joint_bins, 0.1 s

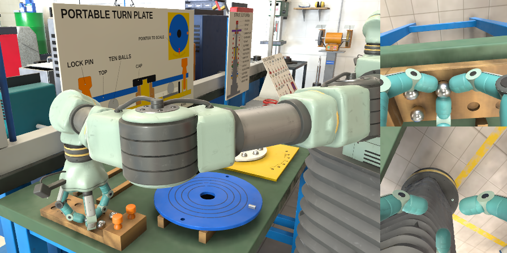R joints 120 68 -98 129 -110 122 -14, 342 -313 169, 0 0 -100, -83 -56 0, 40, tips 0 -28 133, 24 14 133, -24 13 133. L joints 79 94 -84 91 -121 103 20, 324 625 16, 0 -1 -100, 58 82 -1, 16, tips 0 16 133, 14 -8 133, -14 -8 133. Torso joints 291. Base. Camera -299 743 424, 82 -48 -31, -50 -87 1

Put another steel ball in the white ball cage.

128 128 128 128 128 128 128 71 128 128 128 128 128 128 128 128 128 128 128 128 128 128 128 128 1 128 129 127 126 129 127 128 128 127 128 128 128 128
